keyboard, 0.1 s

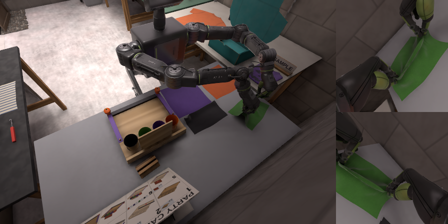R 424 656 457, 3 100 -5, 73 -6 -68, 0, tips 14 41 125, 24 49 125, 6 52 126, -10 43 56, -22 41 51. L 549 675 575, 1 100 -2, -33 3 94, 0, tips 15 -38 126, 25 -49 125, 7 -51 126, -10 -43 56, -22 -42 51. Base. Camera 725, 1 83 56, 100 -1 0

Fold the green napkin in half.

R> d1 r4 s2 k1 L> d2 r8 s3 k1 e1
